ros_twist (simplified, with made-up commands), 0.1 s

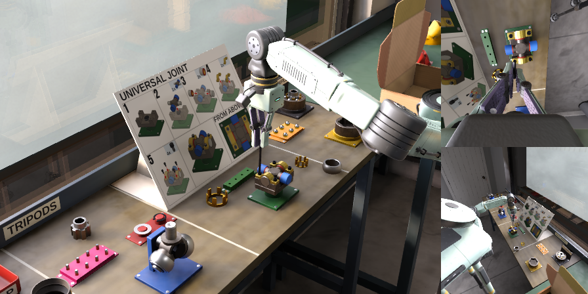R 657 74 171, 0 0 -100, -83 56 0, 4. Base. Camera 497 1368 876, 17 -86 -49, -98 -20 0

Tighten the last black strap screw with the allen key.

twist: {linear: {x: 0.008, y: -0.001, z: 0.002}, angular: {x: 0.04, y: 0.02, z: 2.02}}
gripper: {position: 0.000}
cmd_vel: {linear: {x: 0.000, y: 0.000}, angular: {z: 0.00}}
